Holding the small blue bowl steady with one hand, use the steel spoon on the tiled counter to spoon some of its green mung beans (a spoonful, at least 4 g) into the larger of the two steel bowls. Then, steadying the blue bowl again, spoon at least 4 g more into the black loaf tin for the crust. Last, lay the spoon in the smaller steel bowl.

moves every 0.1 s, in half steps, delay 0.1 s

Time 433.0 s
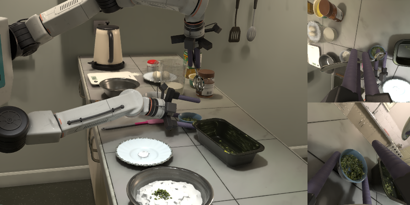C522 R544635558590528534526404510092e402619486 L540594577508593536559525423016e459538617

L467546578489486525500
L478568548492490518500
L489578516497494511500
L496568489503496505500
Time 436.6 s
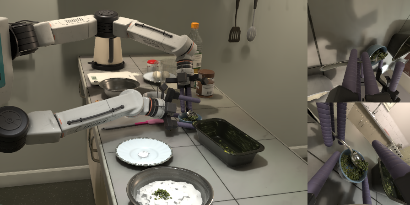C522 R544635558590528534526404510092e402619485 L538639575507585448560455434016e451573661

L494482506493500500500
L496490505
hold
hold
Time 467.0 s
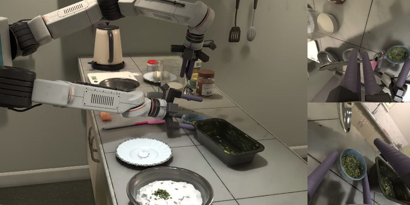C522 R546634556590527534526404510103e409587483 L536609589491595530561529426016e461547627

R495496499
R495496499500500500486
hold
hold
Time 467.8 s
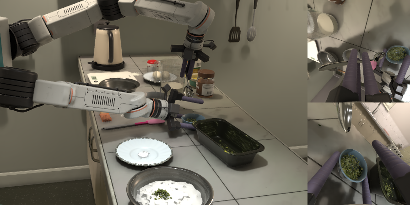C522 R546635556590527534526404510092e409587484 L536609589491595530561529426016e461547627

R496496500499500498506
hold
R497498499500500500500
hold
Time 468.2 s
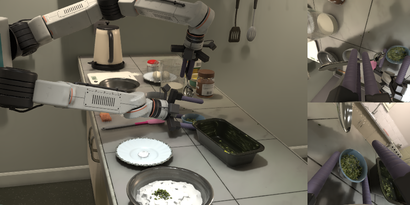C522 R546635556590527534525404510092e409587484 L536609589491595530561529426016e461547627

hold
hold
hold
hold
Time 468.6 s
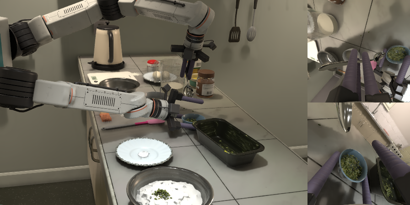C522 R547635556590527534526404510092e409587484 L536609589491595530561529426016e461547627

L505504492502510499500
L516510484503520498500
L523516477504528500500
L528518472504532500500
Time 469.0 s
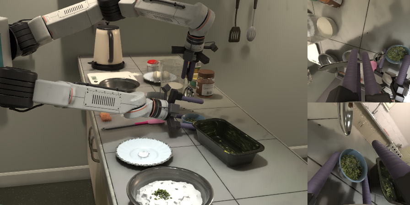C522 R546635556590527534526404510092e409587484 L538611588494595532556530423016e462548625

L529520471505534497500
L530518468505534497500
L524518470503530498500e516530467
L517518474503524498500
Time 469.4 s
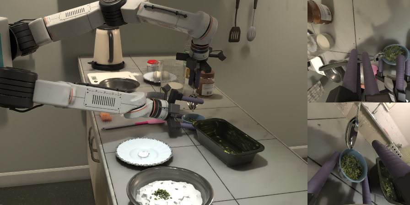C522 R547635556590527534526404510092e409587484 L546616580503593536533534412016e465554617

L508518482501516497500
L498516485
L494516490
L494518490500500500500
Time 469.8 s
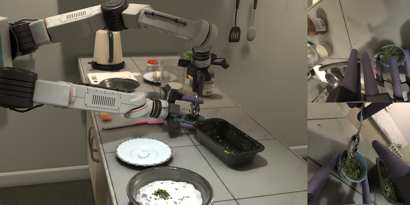C522 R547635556590527534526404510092e409587484 L548621577508593537524534409016e466556616

L495518491498500501500
L495520491494500501500
L495520496488500503500
L495520499486500504500
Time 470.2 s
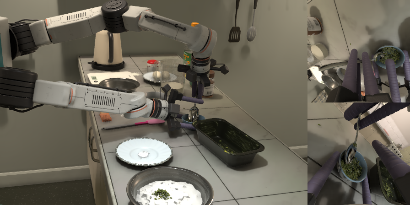C522 R547635556590527534526404510092e409587484 L547626575507594534524531408016e467558617

L496518498481500504500
L495518496478500506500
L495518496476500507500
L495518496474500506500
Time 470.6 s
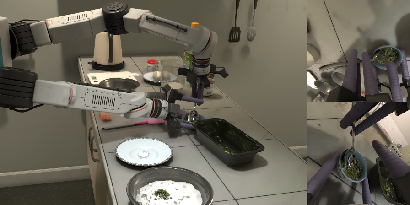C522 R547635556590527534526404510092e409587484 L547630574503598522523520405016e467560621

L495516496474500506500e501530525
L495518496472500507500e501536525
L495520496470500508500
L495520496470500508500
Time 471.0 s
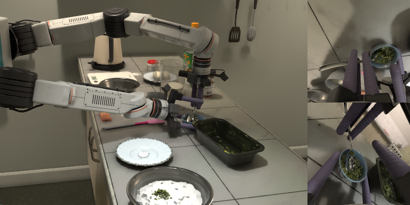C522 R547635556590527534526404510092e409587484 L547635573497600499522500403016e466567629

L496518498469500507500
L497516499469500507500
L496512498472500507500
L496508498474500506500
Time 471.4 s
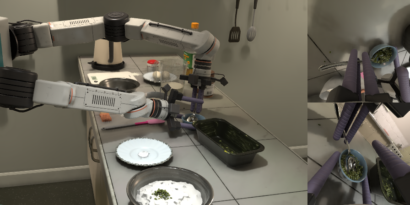C522 R547635556590527534526404510092e409587484 L547639573491597476523479405016e465572635

L496502498478500506500
L496500498480500505500
L495496496481500504500
L496494498486500504500
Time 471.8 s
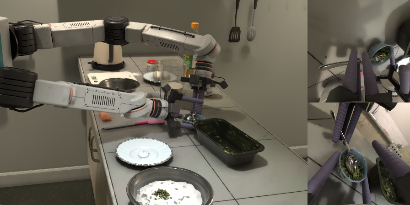C522 R547635556590527534526404510092e409587484 L547641572487591461524464410016e464576638

L496490498488500503500
L495490496488500503500
L496488500490500503500
L498486504492500502500
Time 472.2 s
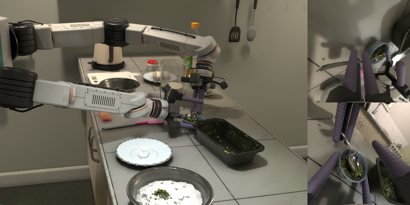C522 R547635556590527534526404510092e409587484 L547639572485587452525457413016e464577638

L499484505492500502500
L498484508494500501500
L498488504
hold
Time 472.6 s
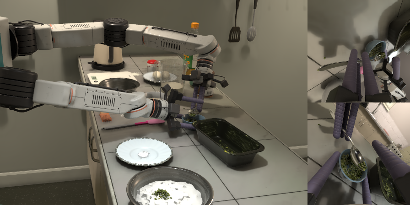C522 R547635556590527534526404510092e409587484 L547637574484584448526453416016e464577639

hold
hold
hold
L499494514
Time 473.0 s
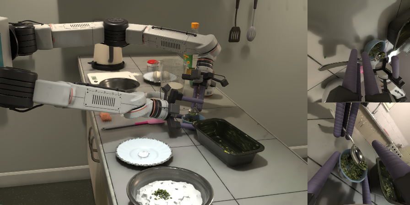C522 R547635556590527534526404510092e409587484 L547637573484584448525453416016e464577639

L503492528498500501500
L506490534
L506492534
L505490532
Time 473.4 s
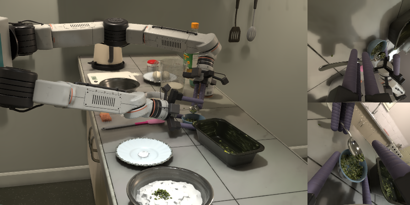C522 R547635556590527534526404510092e409587484 L548636578483583447526452416016e464577639

L503488533498498501500
L503480533
L504470530496500500500
L502458522496502500500
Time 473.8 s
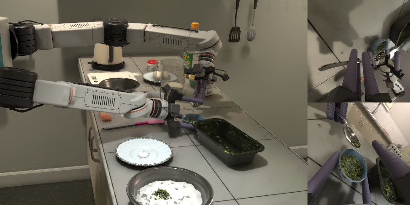C522 R547635556590527534526404510092e409587484 L550633587483583446527451417016e464576639

L499450514495500503500
L500444504495498503500
L501444497494498501500
L503444477496494500500
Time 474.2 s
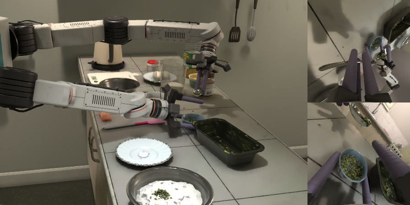C522 R547635556590527534526404510092e409587484 L552624589482580443528448419016e464574637

L505448457497490499500
L506460440498486501500e504496479
L507470433497484499500e508498482
L508484428497484499500e507500480
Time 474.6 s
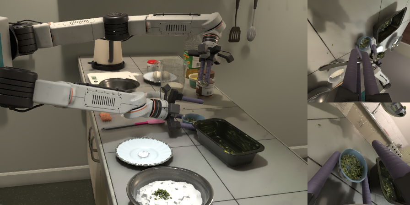C522 R546635556590527534526404510092e409587484 L554613579487579440535447423016e465570634

L508488428497484499500
L509492425497484499500
L509496425499484498500
L508500423499484498500
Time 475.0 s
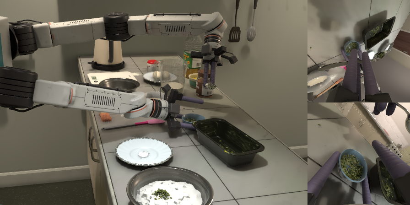C522 R547635556590527534526404510092e409587484 L557611565493578438543446428016e466570632

L509508425499484498500
L510516427497484499500
L510524427497484499500
L508536432499484498500
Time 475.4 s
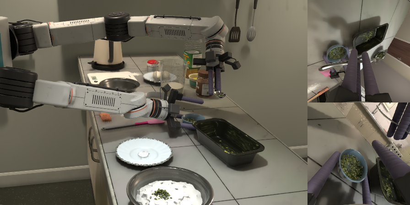C522 R547635556590527534526404510092e409587484 L560614547502577437552445434016e468570624

L506544436499486498500
L505546446497488499500
L505542457501490497500
L503522477509494492500
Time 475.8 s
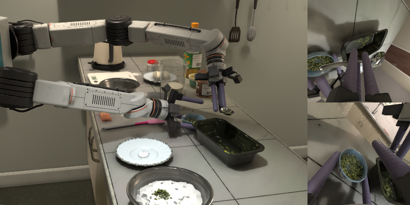C522 R547635556590527534526404510092e409587484 L562624534508577437558445440016e469573619

L500502496521496488500
R495496499 L496490505530498484500e500476481
L496490505532498483500
L497492502534498482500
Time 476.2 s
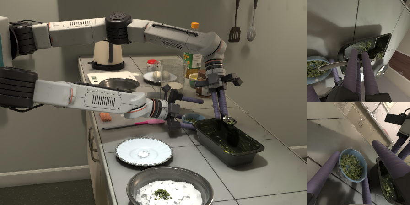C522 R546635556590527534526404510092e409587484 L563626532517585450554450433016e468567617

L498490501534500482500
L497488502534500482500
L496490500532498483500
L495490499531498482500
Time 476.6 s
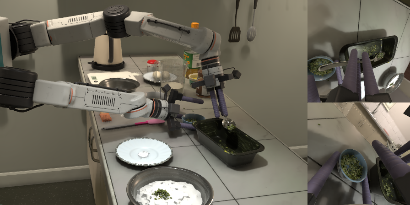C522 R546635556590527534526404510092e409587484 L563625533529592473549461422016e467559612

L493490497533498481500
L492490495534498482500
L493490492532498483500
L492488491532498483500e495492445
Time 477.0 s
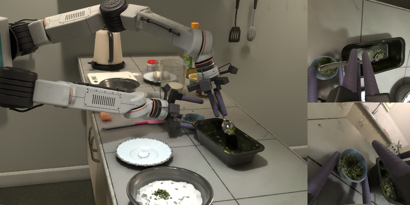C522 R546635556590527534526404510092e409587484 L563623532540591493546473415016e466554605

L489484490534500482500
L488484488534500482500
L488484488533498481500
L487484487533498481500
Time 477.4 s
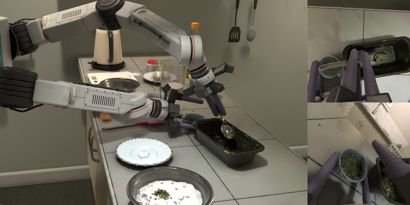C522 R546635556590527534526404510092e409587484 L561621530553583518544491411016e463549591

L486484485532498483500
L488486484532498483500
L488488484532498483500e486524434
L488488484527498484500
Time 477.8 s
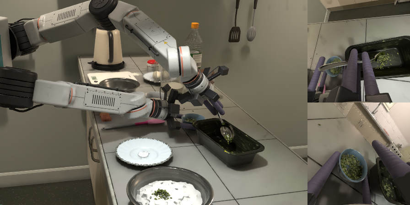C522 R546635556590527534526404510092e409587484 L559618527561571535545505411016e461548580

L488490488521500488500
L491494493512500493500
hold
hold
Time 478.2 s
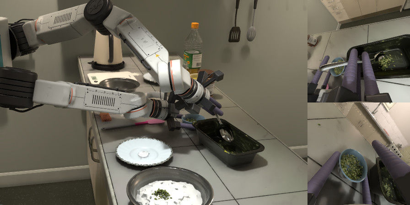C522 R546635556590527534526404510092e409587484 L558617524567558546546515413016e458551572

hold
hold
R497496499500500500511 L496472500
R495494499 L496444500
